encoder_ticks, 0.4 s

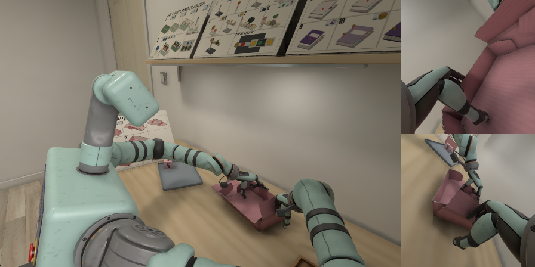R joints 73 67 -48 98 113 -63 -4, 597 -165 828, 6 10 -99, 47 87 12, 32, tips 13 8 105, 13 69 105, 5 36 62. L joints 83 45 -67 91 45 -43 62, 675 15 790, 32 -22 -92, -76 52 -39, 58, tips 15 8 102, 13 -89 104, 5 -36 63. Torso joints 113. Base. Camera 74 -505 1314, 51 79 -32, 84 -55 -2
2879,2806,1504,3162,3331,1337,2005,32,13,8,105,13,69,105,5,36,62,2991,2559,1287,3080,2564,1553,2753,58,15,8,102,13,-89,104,5,-36,63,113,0,0,2048

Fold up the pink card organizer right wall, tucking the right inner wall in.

2980,2801,1376,3424,2897,1167,2927,18,13,11,105,13,68,105,5,37,62,2971,2548,1294,3069,2522,1573,2755,55,14,6,103,14,-88,104,5,-36,63,112,0,0,2048
